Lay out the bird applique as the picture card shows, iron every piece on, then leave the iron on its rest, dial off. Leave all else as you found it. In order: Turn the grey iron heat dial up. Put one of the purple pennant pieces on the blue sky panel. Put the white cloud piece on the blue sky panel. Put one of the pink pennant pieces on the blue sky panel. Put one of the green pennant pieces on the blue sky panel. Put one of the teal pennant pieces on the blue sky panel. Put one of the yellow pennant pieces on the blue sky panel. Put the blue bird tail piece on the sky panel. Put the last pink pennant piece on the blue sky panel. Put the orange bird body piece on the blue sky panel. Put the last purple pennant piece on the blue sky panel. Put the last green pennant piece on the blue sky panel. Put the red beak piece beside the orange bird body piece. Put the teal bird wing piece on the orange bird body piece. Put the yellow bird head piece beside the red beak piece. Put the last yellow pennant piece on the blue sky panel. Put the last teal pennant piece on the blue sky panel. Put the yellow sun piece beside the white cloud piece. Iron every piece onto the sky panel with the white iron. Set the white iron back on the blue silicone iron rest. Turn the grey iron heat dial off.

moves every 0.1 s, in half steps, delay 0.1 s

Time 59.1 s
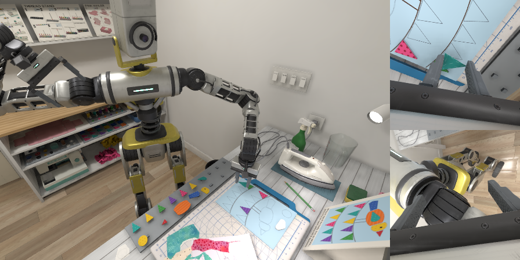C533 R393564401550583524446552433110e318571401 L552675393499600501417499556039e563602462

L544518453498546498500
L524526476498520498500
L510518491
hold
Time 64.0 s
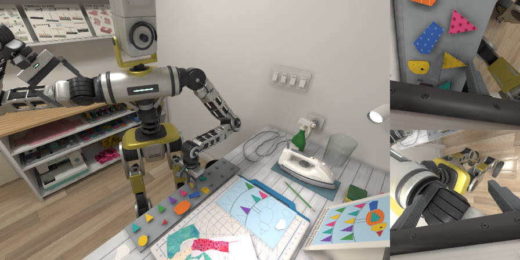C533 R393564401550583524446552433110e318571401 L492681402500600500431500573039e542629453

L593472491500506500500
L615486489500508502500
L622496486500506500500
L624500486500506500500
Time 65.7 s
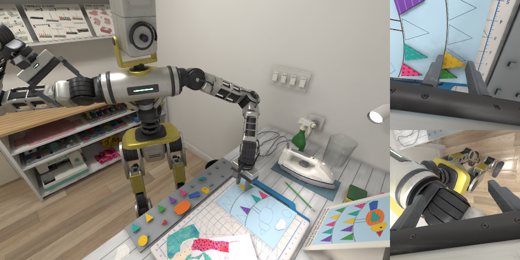C533 R392564401550583524446552433110e318571401 L550680396500600500440500580039e563602463

L500510500
L500506500
L500502500500500500510
L500500500500500500507
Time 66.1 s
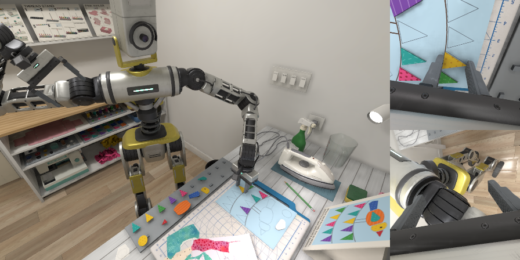C533 R392564401550583524446552433110e318571401 L550682395500600500441500580039e562603462

hold
hold
L500496500
L498480500
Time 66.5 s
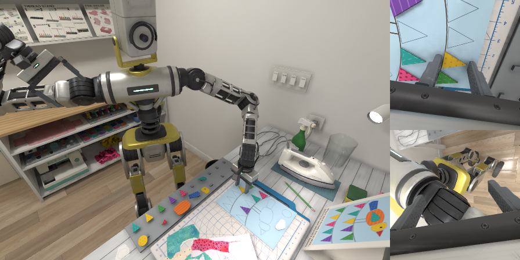C533 R393564401550583524446552433110e318571401 L550682395500600500441500580046e562603462

L490464498500502500496
L456466495500508500500
L418476490500512500500
L399488487502516500500
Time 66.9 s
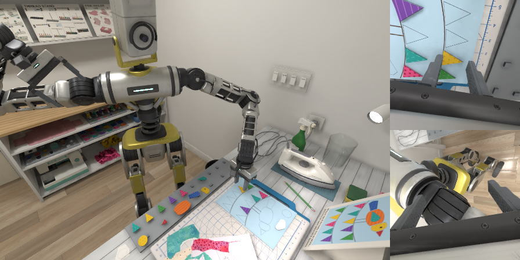C533 R393564401550583524446552433110e318571401 L546676395500600500443500582042e563602462

L393496486502518500500
L391500486500518500500
L391500486500518500500
L393500486500518500500
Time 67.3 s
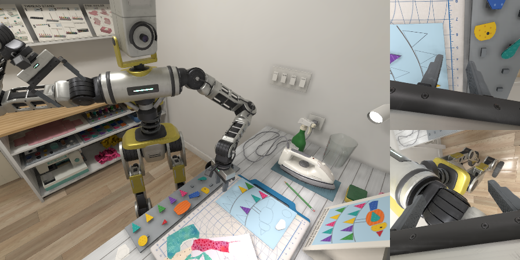C533 R393564401550583524446552433110e318571401 L519675391500600501455500589042e555616451

L399504487500516502500
L426512492500512502500
L458520497500506500500
L482514499
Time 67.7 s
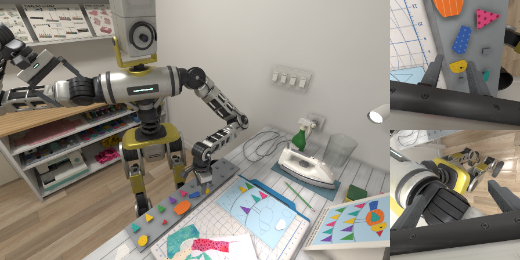C533 R392564401550583524446552433110e318571401 L500677389500600501465499594042e546624444

L494506499
hold
hold
L502512500
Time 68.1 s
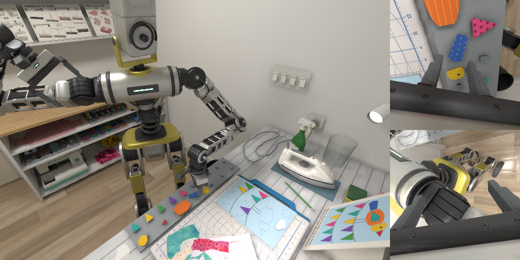C533 R393564401550583524446552433110e318571401 L499678389500600500465500594042e546625443

L502524500
L500526500
L500522500
L500514502
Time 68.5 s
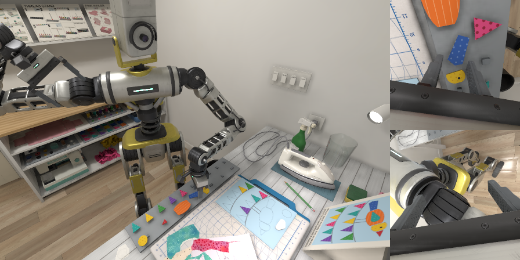C533 R393564401550583524446552433110e318571401 L499682389500600500465500594042e545625444

L500504502500500500477
L500500500
hold
hold
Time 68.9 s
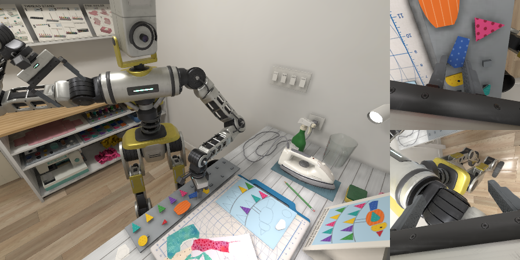C533 R393564401550583524446552433110e318571401 L499684389500600500465500594027e545626444

L500496500
L500478500e502500502
L509460497500498500490
L546458493500490500500
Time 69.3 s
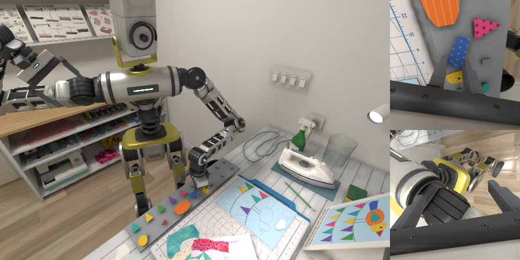C533 R393564401550583524446552433110e318571401 L499680389500600500465500594027e545626445

L585468488500480500500
L606484487500474500500
L614494487500472500500
L616500485500470500500
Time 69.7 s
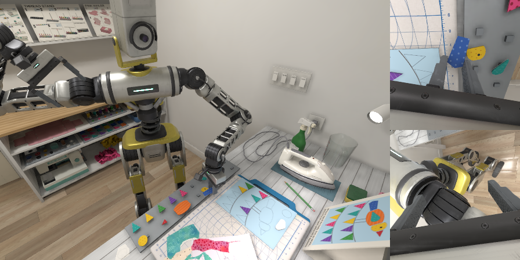C533 R393564401550583524446552433110e318571401 L522675386500600500448499586027e555616450

L618500483500470500500
L618500483498472500500
L618500483498472500500
L616500485500472498500
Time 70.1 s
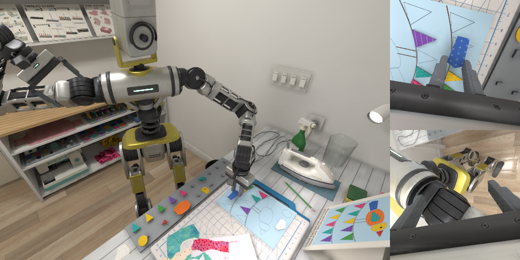C533 R393564401550583524446552433110e318571401 L545675383499600500433500574027e559611453

L616498485500472498500
L616500485500470498500
L610502486500472500500
L581510489498480500500
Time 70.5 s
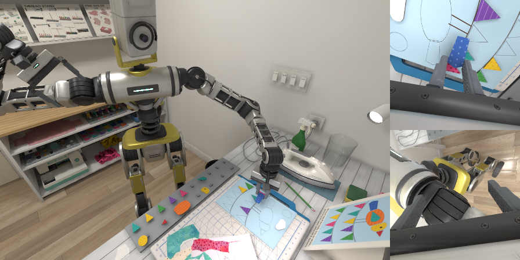C533 R393564401550583524446552433110e318571401 L570675380499600501418499557027e560608451

L548518494498488498500
L521514497
hold
hold
